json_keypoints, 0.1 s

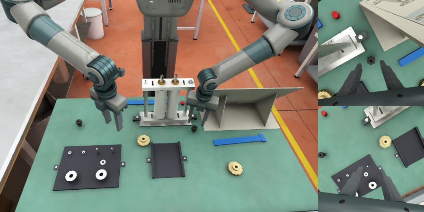R 626 -230 969, -2 1 -100, 63 78 0, 48. L 533 134 844, 0 -1 -100, 35 93 -1, 53. Base. Camera 1111 -111 1602, -67 7 -74, 7 100 4
{"right": {"points": [627.7, -231.0, 1088.7, 604.3, -256.7, 968.9, 647.2, -203.3, 968.6]}, "left": {"points": [532.7, 135.0, 964.4, 545.8, 168.1, 844.3, 520.0, 100.3, 844.6]}, "base": [0.0, 0.0, 0.000]}

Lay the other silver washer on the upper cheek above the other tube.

{"right": {"points": [667.9, -273.9, 1046.7, 650.9, -303.7, 926.7, 682.5, -243.0, 926.6]}, "left": {"points": [532.0, 135.4, 949.6, 544.4, 168.6, 829.3, 519.8, 100.3, 829.8]}}
